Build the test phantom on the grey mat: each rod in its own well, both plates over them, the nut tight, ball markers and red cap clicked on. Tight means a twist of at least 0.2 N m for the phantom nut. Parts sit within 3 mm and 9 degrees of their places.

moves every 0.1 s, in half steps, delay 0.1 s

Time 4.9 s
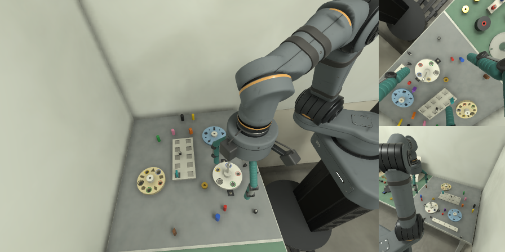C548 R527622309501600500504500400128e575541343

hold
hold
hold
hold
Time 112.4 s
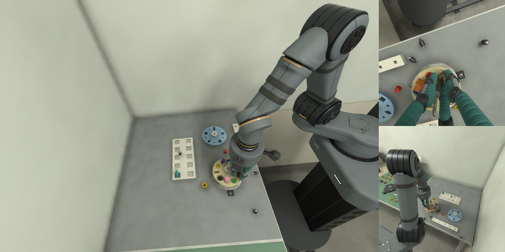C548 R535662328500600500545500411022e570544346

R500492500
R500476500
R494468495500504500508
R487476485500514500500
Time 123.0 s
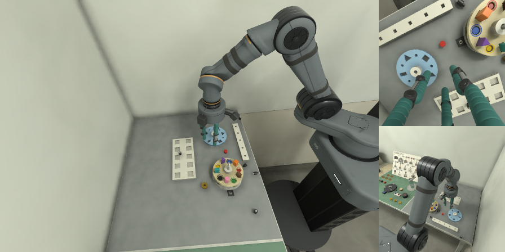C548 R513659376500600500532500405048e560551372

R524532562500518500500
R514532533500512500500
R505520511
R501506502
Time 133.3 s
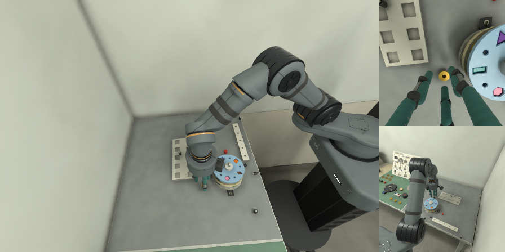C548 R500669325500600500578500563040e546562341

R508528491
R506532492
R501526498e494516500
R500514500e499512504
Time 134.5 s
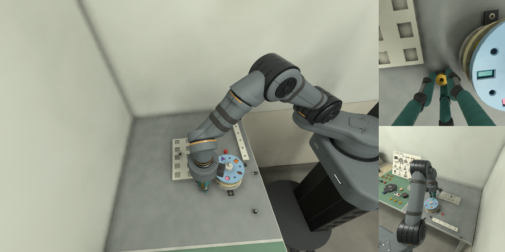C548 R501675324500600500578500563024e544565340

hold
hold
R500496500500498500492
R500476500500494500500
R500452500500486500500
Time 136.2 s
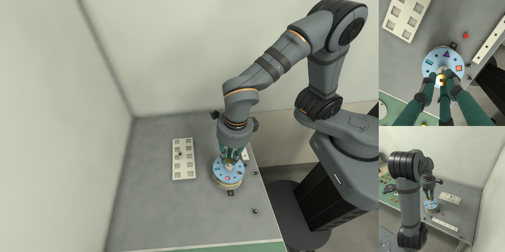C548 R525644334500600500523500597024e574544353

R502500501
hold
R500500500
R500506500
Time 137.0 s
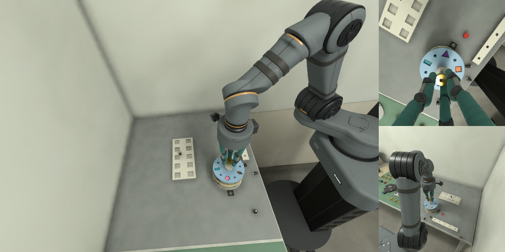C548 R525647334500600500523500597024e573544353

R500522500
R500524500
R500520500
hold
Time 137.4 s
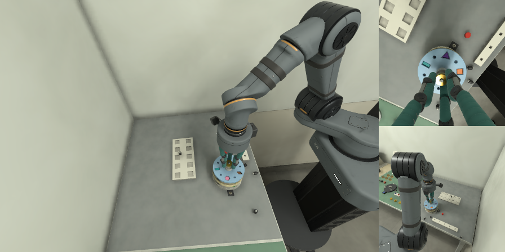C548 R525652334500600500523500597024e571545353

R499504498
hold
hold
R499504498500526500500
R499504498500556500500
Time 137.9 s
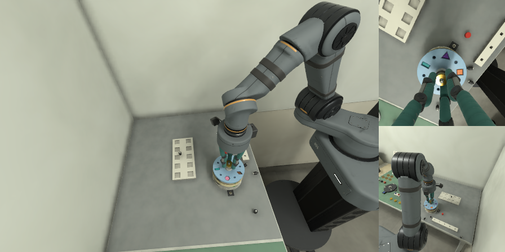C548 R525652334500600500530500595024e571545352

R499504498500582500500
R499504498498598501500
R499504498498606501500
R499504498500608500500
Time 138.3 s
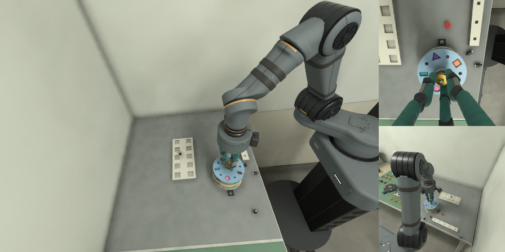C548 R525652334500600500583500556024e571545352

R499504498500610500500
R499504498498610501500
R500502500498608501500e499502502
R500502500498608501500
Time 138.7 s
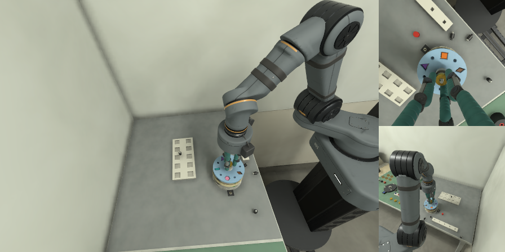C548 R525652334500600500598500479024e571544351

R500502500498610501500
R500502500500610500500
R500502500500608500500
R500502500498610501500
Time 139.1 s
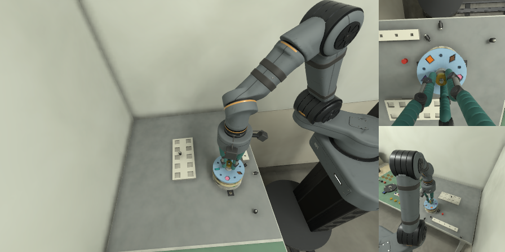C548 R525652334500600500553501415024e571544350

R500502500498610501500
R500502500498608501500
R500502500498608501500
R500502500498606501500
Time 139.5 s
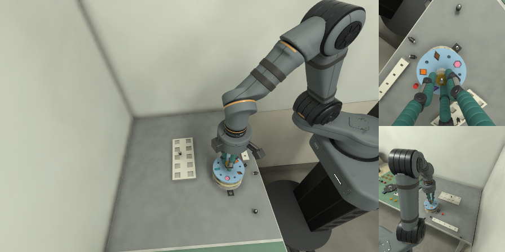C548 R525652334500600500475500403024e570543349

R500502500500608500500
R502502499500610500500
R502502499500610500500
R502502499500610500500e499500498
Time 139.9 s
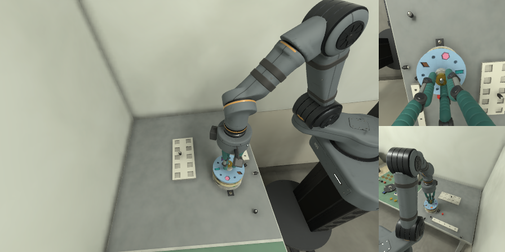C548 R525652334500600500413500451024e570543348

R502502499498608501500
R502502499498608501500
R502502499500608500500
R502502499500608500500
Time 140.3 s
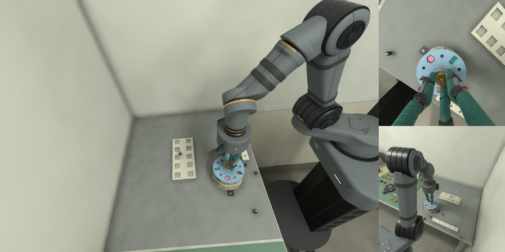C548 R525652334500600500404500528024e570542347

R502502499500610500500
R502502499500604500500
R501500498500588500500
R501500498499570498500
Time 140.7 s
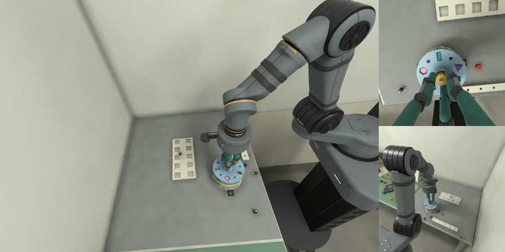C548 R525652334500600500449500586024e571542344

R501500498500540500500
R501500498500514500500
hold
hold
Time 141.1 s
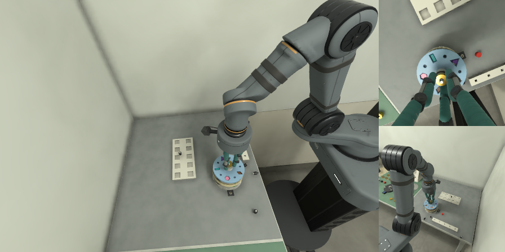C548 R525652334500600500466500594024e571542344

R501502498500498500510
hold
hold
hold
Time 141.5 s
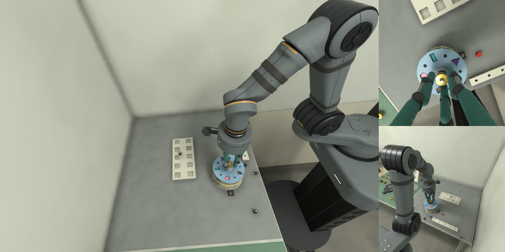C548 R525652333500600501465499594034e570542344

R499500502500492500500
R499502502500478500500
R500504500499460498500
R500502500499446498500
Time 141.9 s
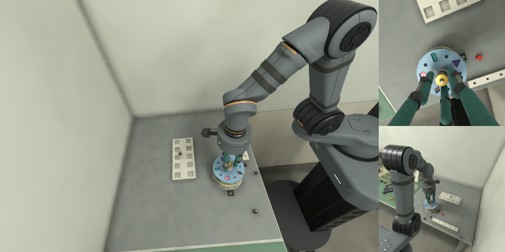C548 R525653334500600500451500587034e570542344

R500500500500428500500
R500500500500410500500
R500500500500398500500
R500500500500392500500
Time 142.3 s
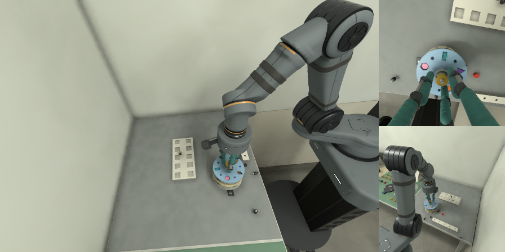C548 R525653334500600501409500541034e570542345

R500500500500392500500
R500500500499392498500e501506516
R500500500499392498500
R500500500500394500500
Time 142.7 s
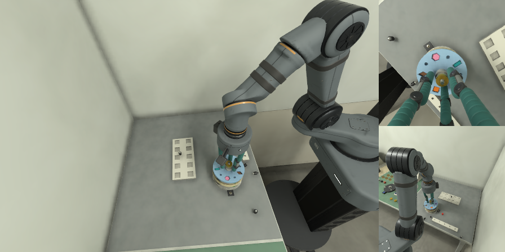C548 R525653334500600501407500462034e570543348

R500500500498394501500
R500500500499392498500
R500500500499392498500
R500500500500392500500
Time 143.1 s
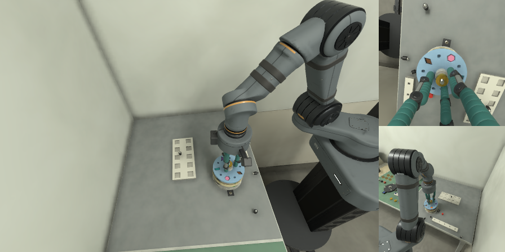C548 R525653334500600500462500408034e570544349

R500500500500392500500
R500500500500392500500
R500500500500392500500
R500500500500392500500
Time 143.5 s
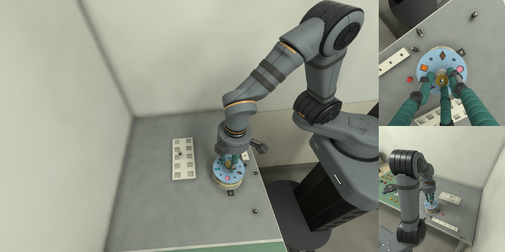C548 R525653334500600500540500409034e570544350

R500500500502392499500
R500500500501392498500
R500500500499392498500
R500500500500394500500
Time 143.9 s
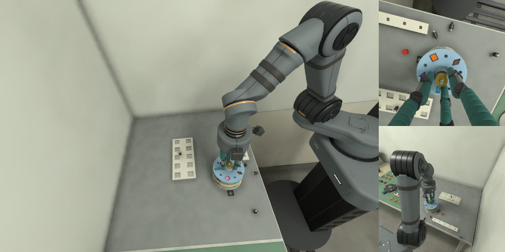C548 R525653334500600500594500465034e570545351

R500500500500392500500
R500500500500392500500
R500500500500394500500
R500500500502394499500
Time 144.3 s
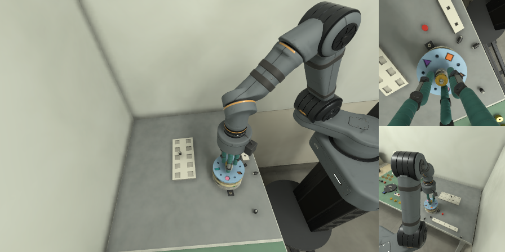C548 R525653334500600500590500543034e570545352

R500500500502392499500
R500500500500392500500
R498500501500402500500
R500500500500418500500
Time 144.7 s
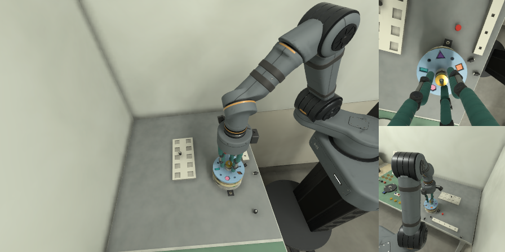C548 R525653334500600500534500594034e570546352

R500500500500446500500
R500500500500476500500
R500500500500494500500
hold
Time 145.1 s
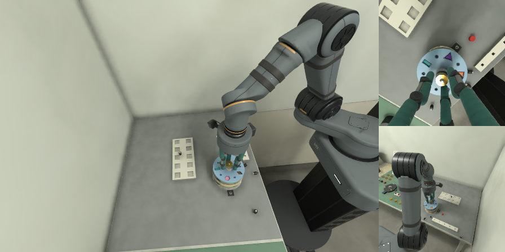C548 R525653334500600500510500600034e570546352

R500500500500500500482
hold
hold
hold
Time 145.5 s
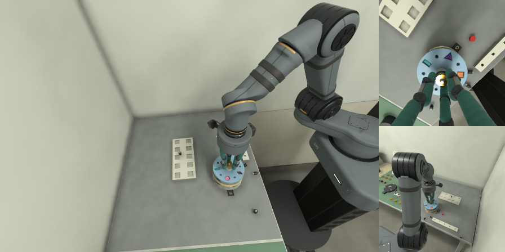C548 R525653334500600500510500600024e570546352

hold
hold
R502500499500516500500
R502500499500542500490
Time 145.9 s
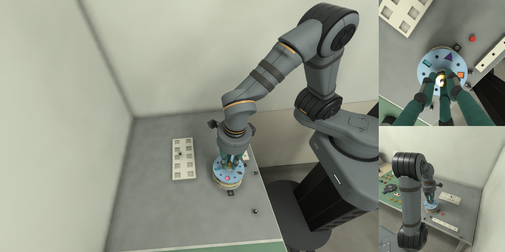C548 R525653334500600500514500599023e570546352

R502500499500570500500
R502500499500594500500
R502500499500606500500
R502500499500610500500e499502502
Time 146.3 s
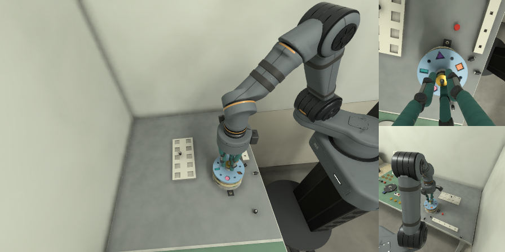C548 R525653334500600500570500571023e570545351

R502500499500610500500
R502500499498612501500
R502500499498612501500
R501500498498610501500
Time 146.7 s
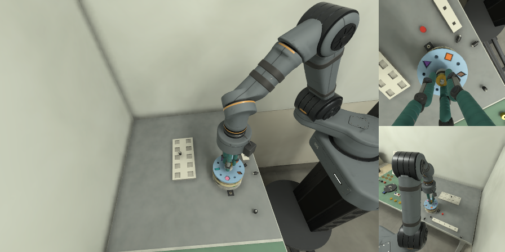C548 R525653334500600500600500497023e570545352

R501500498498610501500
R501500498498610501500
R501500498498610501500
R499498498498610501500
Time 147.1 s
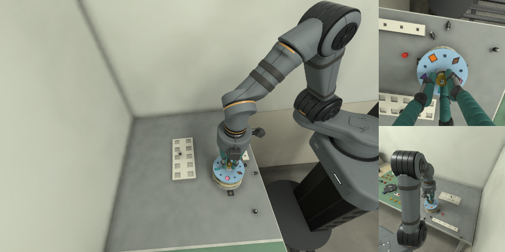C548 R525653334500600500566500425023e570544351

R499498498498610501500
R499498498498612501500
R499498498500610500500
R499498498501610502500
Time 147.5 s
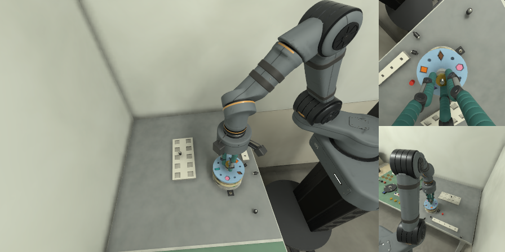C548 R525653334501600500491500400023e569544350

R499498498499610502500
R499498498499612502500
R499498498500610500500
R500498500500610500500
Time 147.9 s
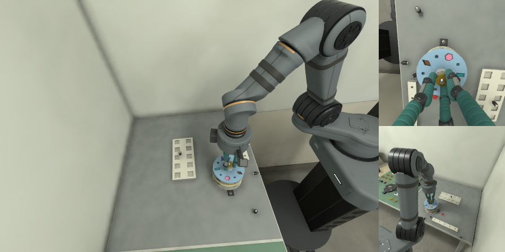C548 R525653334500600500420500439023e570543348

R500498500501610502500e504500499
R500498500501612502500
R500498500500610500500
R500498500500610500500
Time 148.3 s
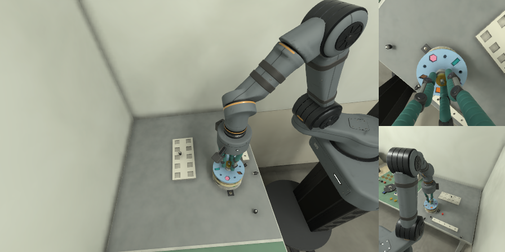C548 R525653334500600500401500517023e570543347

R500498500500610500500
R500498500500610500500
R500498500501600502500
R500498500501584502500
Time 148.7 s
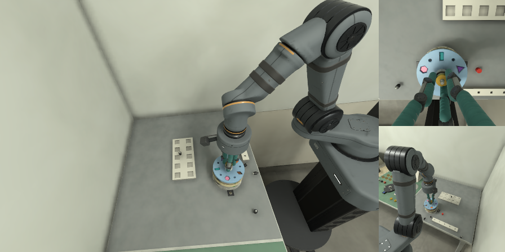C548 R525653334500600500443500582023e570542345

R500498500500556500500
R500498500500526500500
hold
hold
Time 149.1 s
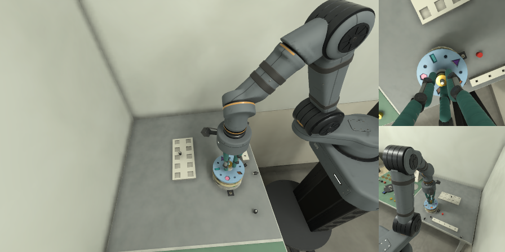C548 R525653334500600500466500594023e570542344

hold
hold
R502496499
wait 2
R502496499500500500510
hold
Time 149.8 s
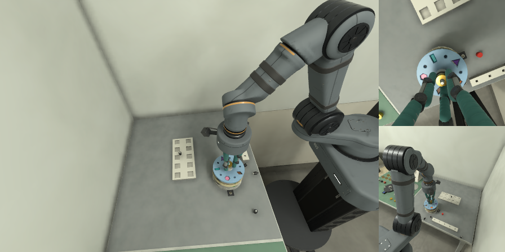C548 R525653334500600500466500594023e570542344

hold
hold
R500500500500484500500
R500500500500458500500
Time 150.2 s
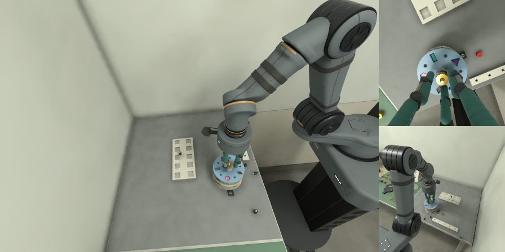C548 R525652333500600500464500593033e570542344

R500500500500430500500
R500500500500408500500
R501500502500394500500
R501500502500390500500
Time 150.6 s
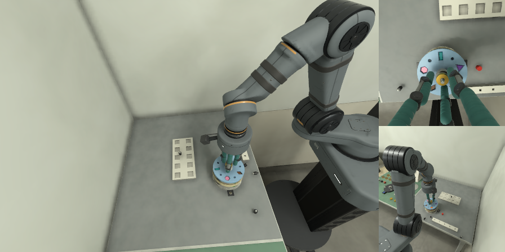C548 R525652333500600500420500560033e570542346

R500500500499390498500
R500500500499390498500
R500500500500390500500
R500500500500390500500
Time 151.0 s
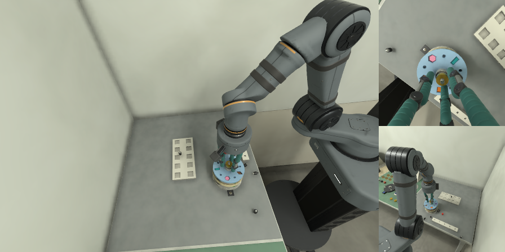C548 R525652334500600500402500483033e570543347

R500500500500390500500
R500500500500390500500
R500500500500390500500
R500500500499390498500e500506513
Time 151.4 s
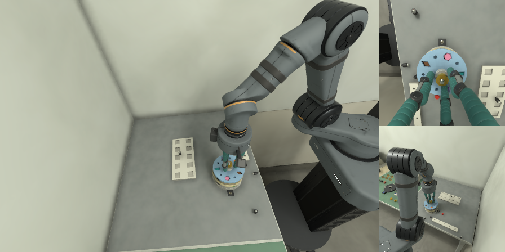C548 R525652334500600500445500416033e570543349

R500500500499388498500
R500500500500388500500
R499500498500392500500
R500500500500392500500
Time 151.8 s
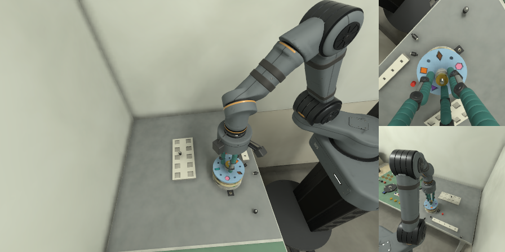C548 R526652334500600500524500403034e570544350

R498500501500388500500
R500500500500388500500
R500500500501390498500
R500500500502390499500
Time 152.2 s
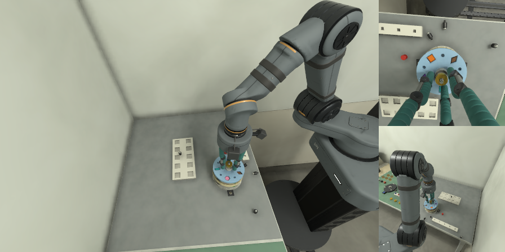C548 R525652334500600500588500452033e570545351

R500500500500390500500
R501500502500390500500
R500500500500390500500
R499500498502388499500
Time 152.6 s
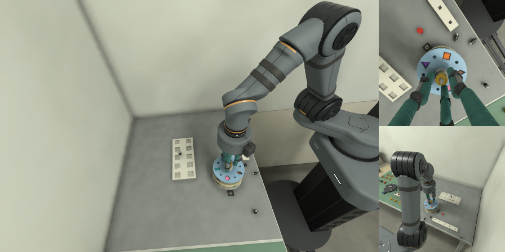C548 R525652334500600500595500531033e571545352

R500500500502388499500
R500500500500390500500
R500500500500400500500
R500500500500416500500
